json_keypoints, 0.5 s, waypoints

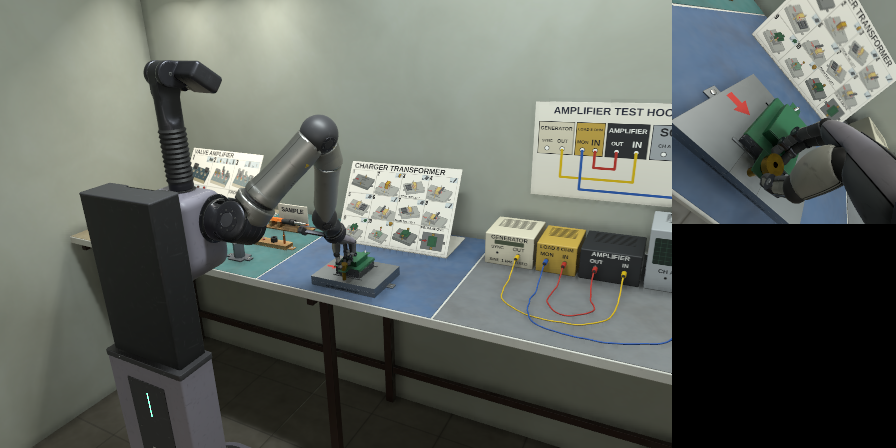R 412 -232 84, -2 1 -100, 100 -7 -2, 21, tips 13 22 104, 20 57 106, 5 55 105, -9 34 56. Base. Camera -867 -1021 766, 79 50 -35, 51 -86 -6
{"arm": {"points": [413.6, -233.2, 204.3, 391.1, -230.7, 84.7, 432.0, -233.5, 84.0], "thumb": [12.8, 22.3, 104.5], "index": [20.3, 56.5, 105.6], "middle": [5.4, 55.3, 105.1], "ring": [-8.6, 33.9, 55.5]}, "base": [0.0, 0.0, 0.000]}

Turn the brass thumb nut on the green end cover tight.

{"arm": {"points": [412.3, -231.5, 204.4, 400.9, -232.8, 84.4, 422.8, -229.7, 84.3], "thumb": [15.6, 51.1, 92.6], "index": [17.4, 40.8, 99.8], "middle": [4.3, 41.5, 98.4], "ring": [-8.6, 33.9, 53.6]}, "base": [0.1, 0.1, 0.000]}
